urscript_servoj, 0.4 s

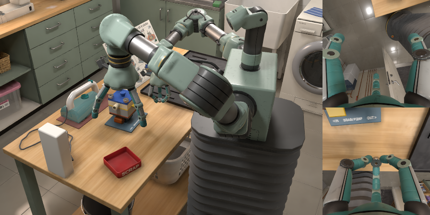R joints 102 49 -112 122 -117 90 -2, 415 -228 131, 0 0 -100, -69 -73 1, 20, tips 0 -18 146, 15 9 146, -15 8 146. L joints -7 133 32 101 -85 122 -102, 347 355 476, 0 0 -100, 0 -100 0, 142, tips 0 82 147, 71 -41 147, -71 -41 147. Torso joints 433. Base. Camera 12 1121 1060, 23 -79 -57, -96 -28 0
servoj([1.7768, 0.8498, -1.9488, 2.1262, -2.0337, 1.5666, -0.0265]) # right
rq_move(220) # right
set_thumb([0.000, -0.018, 0.146]) # right
set_index([0.015, 0.009, 0.146]) # right
set_middle([-0.015, 0.008, 0.146]) # right
servoj([-0.1205, 2.3170, 0.5566, 1.7700, -1.4900, 2.1210, -1.7741]) # left
rq_move(0) # left
set_thumb([0.000, 0.082, 0.147]) # left
set_index([0.071, -0.041, 0.147]) # left
set_middle([-0.071, -0.041, 0.147]) # left
set_torso([0.433])
set_base([0.000, 0.000, 0.0000])

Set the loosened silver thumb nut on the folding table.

servoj([1.5031, 0.8690, -1.9316, 2.1741, -2.2895, 1.5016, 0.6648]) # right
rq_move(246) # right
set_thumb([0.000, -0.005, 0.140]) # right
set_index([0.002, 0.000, 0.138]) # right
set_middle([-0.001, 0.000, 0.138]) # right
set_base([0.000, 0.000, -0.0001])
